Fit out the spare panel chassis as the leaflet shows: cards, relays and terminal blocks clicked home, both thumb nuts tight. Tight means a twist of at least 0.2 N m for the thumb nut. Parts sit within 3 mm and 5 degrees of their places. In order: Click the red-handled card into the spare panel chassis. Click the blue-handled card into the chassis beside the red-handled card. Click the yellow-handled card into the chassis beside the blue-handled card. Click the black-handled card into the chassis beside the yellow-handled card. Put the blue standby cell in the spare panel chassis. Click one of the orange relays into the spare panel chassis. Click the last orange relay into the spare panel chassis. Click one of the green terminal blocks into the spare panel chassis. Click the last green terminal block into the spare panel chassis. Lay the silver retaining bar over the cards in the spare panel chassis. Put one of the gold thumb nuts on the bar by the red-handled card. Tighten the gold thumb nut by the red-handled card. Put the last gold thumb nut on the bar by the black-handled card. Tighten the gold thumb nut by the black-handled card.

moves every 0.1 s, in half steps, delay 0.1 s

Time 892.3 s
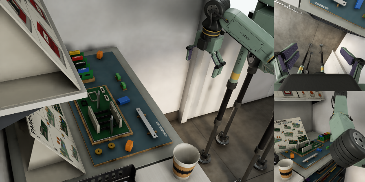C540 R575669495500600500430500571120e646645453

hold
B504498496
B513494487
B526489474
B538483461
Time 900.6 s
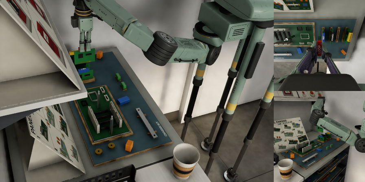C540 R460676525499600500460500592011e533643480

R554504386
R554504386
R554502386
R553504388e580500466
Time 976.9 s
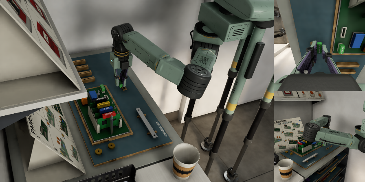C540 R496714521500600500409500459013e561658458

R448494430
R464510451
R479520471
R489516487
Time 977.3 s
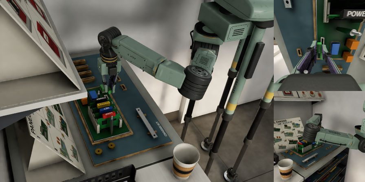C540 R485714506501600500409501459013e561660458

hold
hold
hold
hold
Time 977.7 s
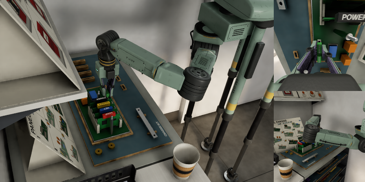C540 R484715505500600500409500459013e561661458

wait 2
R501508498
R501516498
R500518500
R500518500
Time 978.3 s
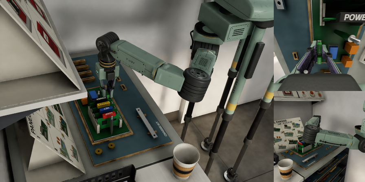C540 R484717505500600500409500459013e561661457

R500518500
R500516500
R500514500
hold
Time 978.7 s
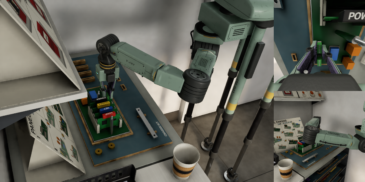C540 R484719505500600500409500459013e561663457

hold
R500506500
R500498500
hold
hold
